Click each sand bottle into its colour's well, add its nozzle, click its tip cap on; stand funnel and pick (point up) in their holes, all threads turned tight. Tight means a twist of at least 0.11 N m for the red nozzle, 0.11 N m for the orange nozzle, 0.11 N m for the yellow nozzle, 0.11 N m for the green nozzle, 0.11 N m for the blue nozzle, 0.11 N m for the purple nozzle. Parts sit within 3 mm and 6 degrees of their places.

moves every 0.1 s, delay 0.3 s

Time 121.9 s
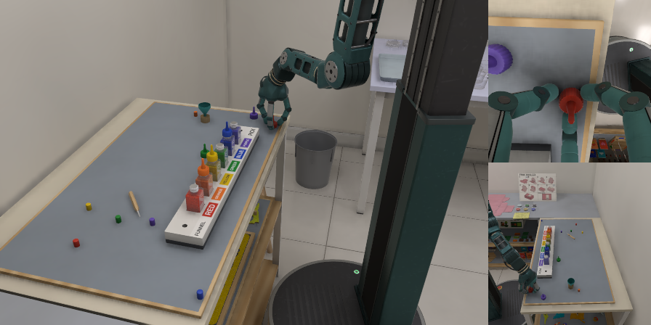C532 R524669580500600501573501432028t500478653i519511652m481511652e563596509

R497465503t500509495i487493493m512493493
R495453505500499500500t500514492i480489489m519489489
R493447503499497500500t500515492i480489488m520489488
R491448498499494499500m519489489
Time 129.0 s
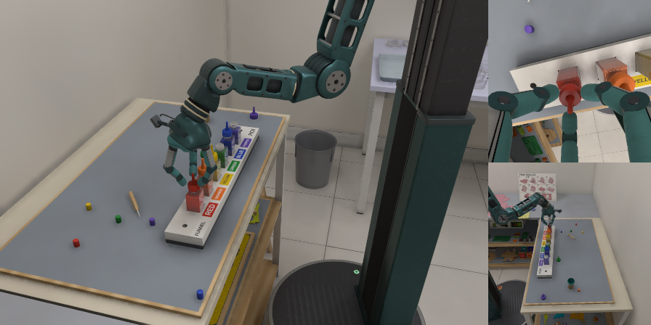C532 R469637464498600502587501550039t500472652i524514652m475514652e547594494

R481504568501516499500
R485507569501516499500
R490509569501516500500
R495509570500516500500
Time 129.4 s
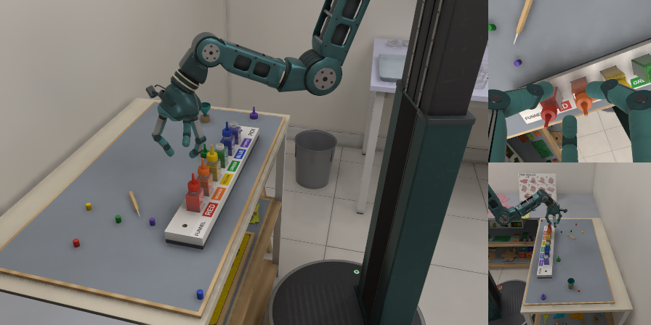C532 R462634485499600502594501534044t500470652i526515652m474515652e543593499

R501510570500516500500
R505510570500516500500
R510511569501516500500
R514511568501516500500
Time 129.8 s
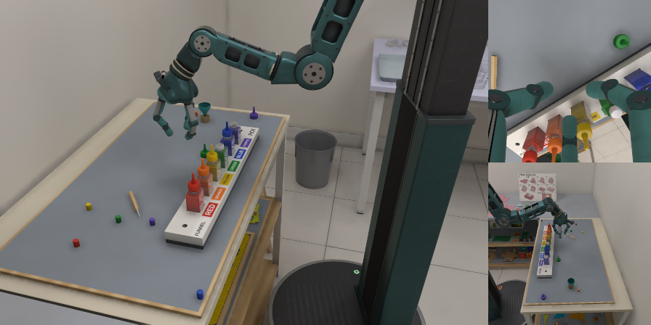C532 R460638518500600501600500509044t500470652i526515652m474515652e541593506

R519511566501516500500
R524511565500516500500
R529511563500516500500
R533511561501516500500
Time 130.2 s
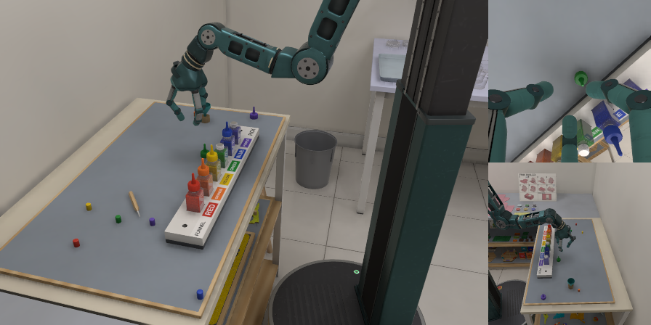C532 R465642542500600501599500489044t500470652i526515652m474515652e542593513

R537511559501516500500
R540511557500517500500
R544511553500517500500
R548512550501516500500
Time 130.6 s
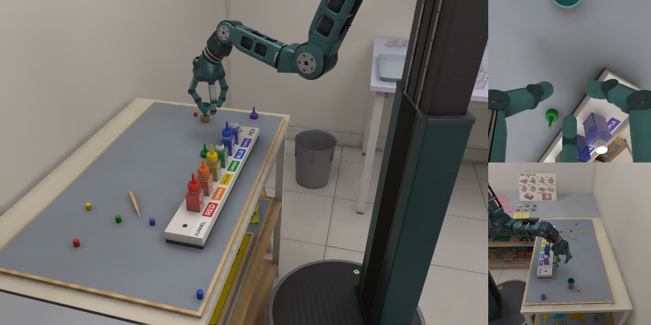C532 R479647568500600500594500466044t500470652i526515652m474515652e546592519

R550513546501516500500
R550513540500515499500
R536515527500511499500
R519516514501506500500
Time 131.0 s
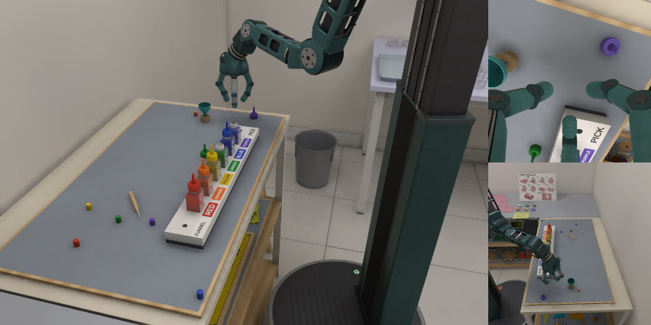C532 R498652589500600500584500445044t500470652i526515652m474515652e550592525

R506512504
R502505500
hold
hold
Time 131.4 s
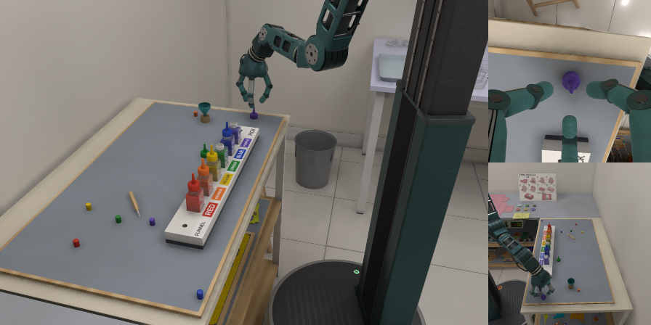C532 R508658597500600500577500436044t500470652i526515652m474515652e553592528

R500510500t500502500i498499500m501499500
R499519500
R499523500t500507498i491495497m508495498
R499521500t500501500i499499500m502499500
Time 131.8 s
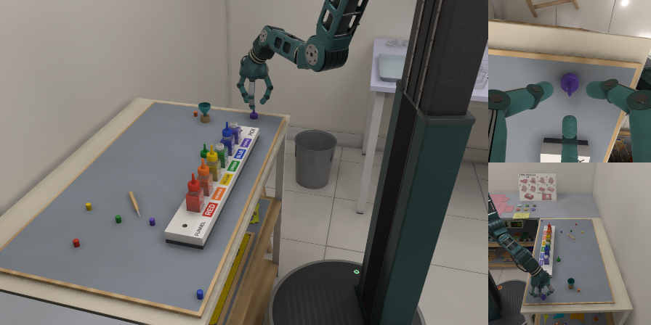C532 R509659597500600500577500436043t500470652i526515652m474515652e553592528

R500516500t500505498i494497498m506497498
R500511500t500498502i503502502m498501502
Rt500498501
hold
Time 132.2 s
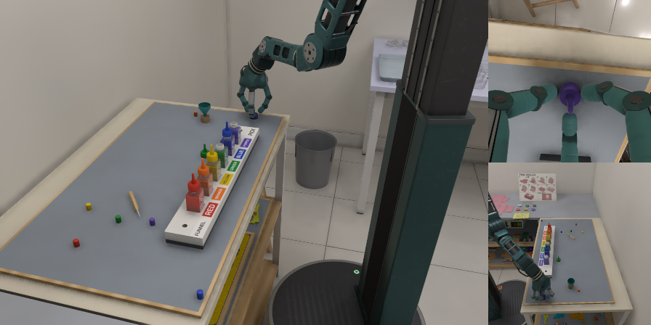C532 R508668596500600500577500436033t500475651i521512651m478513651e552591529

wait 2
R500501500t500503500i497499500m503498500
Rt500505500i495497500m505497500
R500501500t500505500
Rt500505500i495497500m505497500
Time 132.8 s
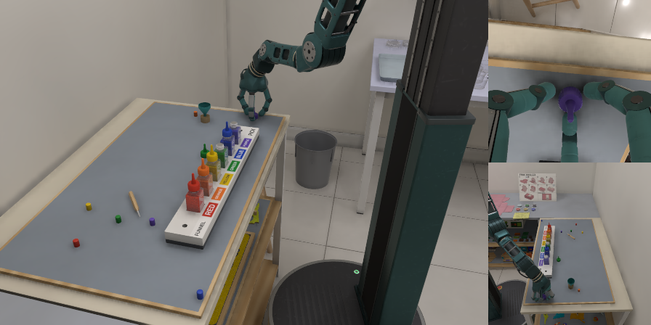C532 R508669597500600500577500436037t500473652i523513653m477513653e551591530

Rt500505500i495497500m505497500
R500499500t500505500i495497500m506497499
R500492501t500500499i499500500m507496499
R499484499500498499500t500504498i494497497m505497497
